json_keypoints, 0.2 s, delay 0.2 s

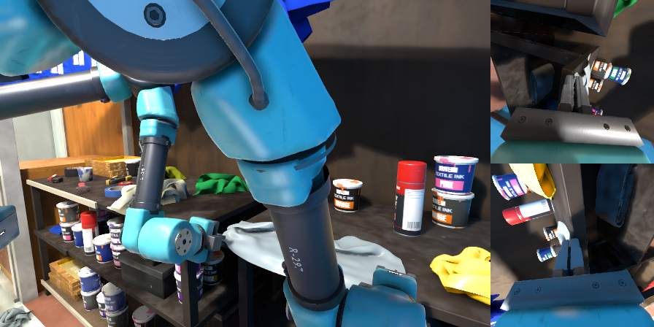R 825 -251 711, 80 51 -30, -26 -16 -95, 2. L 607 92 709, 70 61 -38, 33 20 92, 2. Camera 437 -517 999, 38 91 -14, 92 -39 -2
{"right": {"points": [728.7, -312.0, 747.4, 828.0, -248.8, 721.4, 822.3, -252.4, 700.3]}, "left": {"points": [523.5, 18.9, 754.6, 610.8, 93.9, 719.1, 603.5, 89.5, 698.6]}}

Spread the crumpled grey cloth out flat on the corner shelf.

{"right": {"points": [727.6, -313.0, 744.8, 826.6, -249.9, 717.8, 821.4, -253.2, 698.8]}, "left": {"points": [521.1, 18.2, 751.8, 608.0, 93.0, 715.2, 601.4, 89.0, 696.8]}}
